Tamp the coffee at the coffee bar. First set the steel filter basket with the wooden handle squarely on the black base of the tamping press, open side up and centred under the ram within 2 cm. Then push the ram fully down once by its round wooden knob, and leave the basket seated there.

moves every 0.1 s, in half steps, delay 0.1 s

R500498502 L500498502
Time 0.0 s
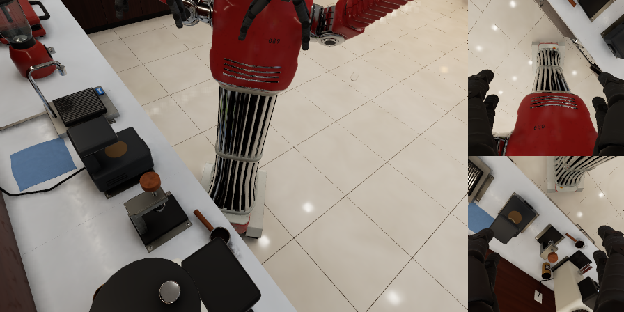C553 R456582416500600500599500486126t518426647i518574647m482574647r482426647e411539482 L531580399500600500401500514126t518574647i518426647m482426647r482574647e610537412

R500500502 L500500502
R500504502e508500508 L500506502e500516490
R500512500e516500514 L500512500e500532480
R502520500e520506516 L502520500e498542478
R502526500e516514514 L502526500e500546482
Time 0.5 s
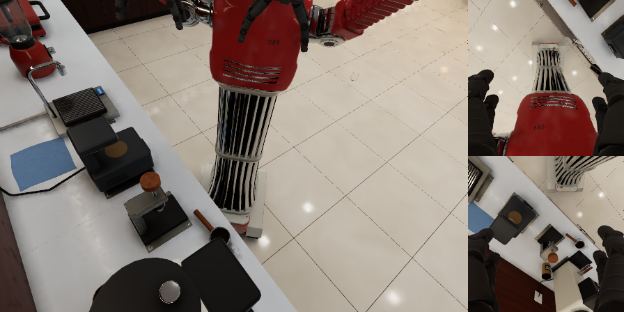C553 R456585416500600500599500486126t518426647i518574647m482574647r482426647e413540484 L531583399500600500401500514126t518574647i518426647m482426647r482574647e610543409

R500532502e516524512 L500534502e498552484
R498538502e514530512 L498538502e498556482
R500548502e514532512 L500546502e498562480
R500552500e512532512 L500552500e500562480
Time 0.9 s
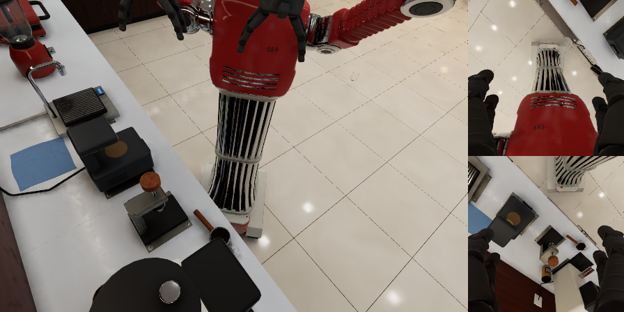C553 R456593416500600500599500486126t518426647i518574647m482574647r482426647e416545487 L531591399500600500401500514126t518574647i518426647m482426647r482574647e609554405

R500546500e510534508 L502548500e500558484
R500542502e510536506 L500542502e498554488
R500540502e510536506 L500538502e498552490
R500540502e508538504 L500542502e498552490
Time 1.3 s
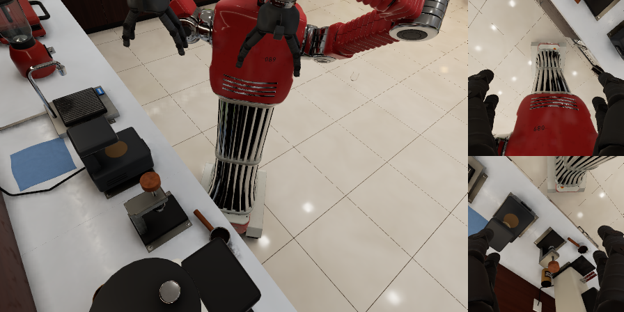C553 R456604416500600500599500486126t518426647i518574647m482574647r482426647e418553488 L531602399500600500401500514126t518574647i518426647m482426647r482574647e609566402

R500538502e508538504 L500540500e498550490
R500540502e508538504 L500542500e498552488
R500544502e508538504 L500544502e498554488
R502542500e508538502 L500540502e498552490
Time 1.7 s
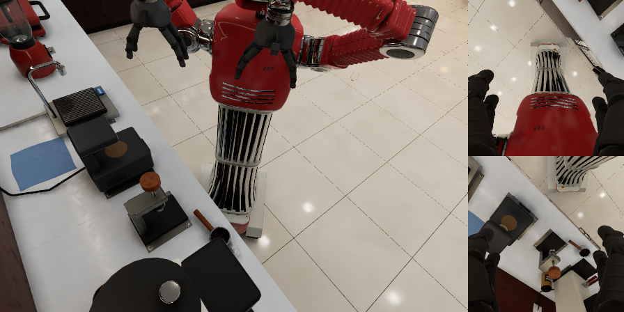C553 R456613416500600500599500486126t518426647i518574647m482574647r482426647e420561489 L531611399500600500401500514126t518574647i518426647m482426647r482574647e609577400

R502542500e506540502 L500540502e498550490
R500540500e506540502 L500542500e498550490
R498538502e506540502 L500540500e498550490
R500542502e506540502 L500542502e498552488
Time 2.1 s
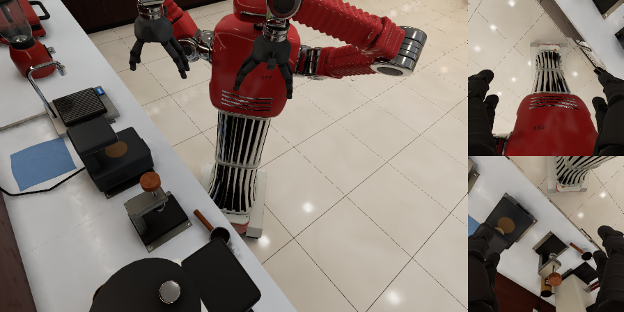C553 R456621416500600500599500486126t518426647i518574647m482574647r482426647e421569490 L531619399500600500401500514126t518574647i518426647m482426647r482574647e608587398

R500542502e506540502 L500542502e498552488
R500540500e506540500 L500540500e496550490
R500538500e506540500 L500536500e496548490
R500540502e504540500 L500540502e498550488
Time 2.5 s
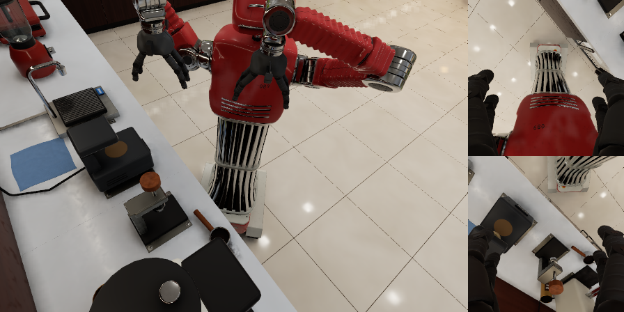C553 R456630416500600500599500486126t518426647i518574647m482574647r482426647e422578490 L531628399500600500401500514126t518574647i518426647m482426647r482574647e608598395

R500540502e504540502 L500542502e498550488
R500540502e504540500 L500540502e496550488
R500538500e506538500 L500536500e496546490
R500540502e506540500 L500542500e498550488
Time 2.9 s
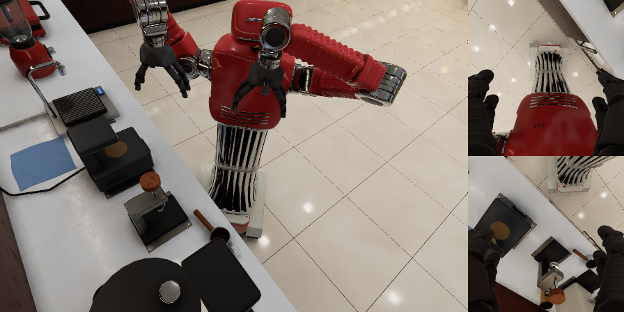C553 R456640416500600500599500486126t518426647i518574647m482574647r482426647e423586491 L531638399500600500401500514126t518574647i518426647m482426647r482574647e607608393

R502538502e504540500 L500538502e496548488
R502540502e504542500 L500540502e496550486
R500540500e504540500 L500540500e496548488
R500542500e504540500 L500542502502500500500e496550486
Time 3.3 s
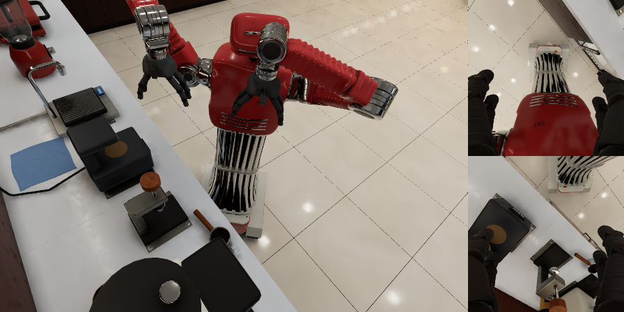C553 R456648416500600500599500486126t518426647i518574647m482574647r482426647e424594491 L531647399500600500401500514126t518574647i518426647m482426647r482574647e606618390

R500540500e504540500 L500540502e496550486
R500536502e504540500 L500536500e496546488
R500538502e504542500 L500540502e496548486
R500538502e506542502 L500538502e494550486
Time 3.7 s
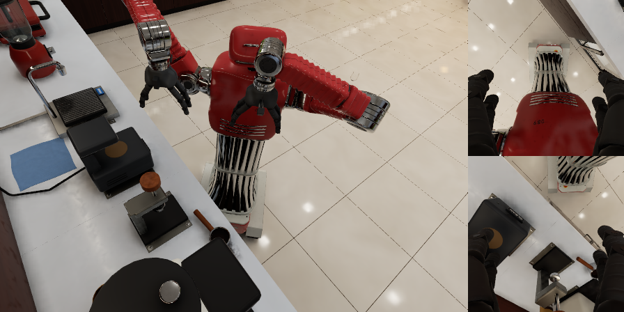C553 R456657415500600500599500486126t518426647i518574647m482574647r482426647e425603491 L530656399500600501401500514126t518574647i518426647m482426647r482574647e605628388

R500540502e504542500 L502538502e494550484
R500540502e502542500 L502538502e494550484
R500536502e502542500 L500536502e494548486
R500534502e502544500 L500536502e492548486
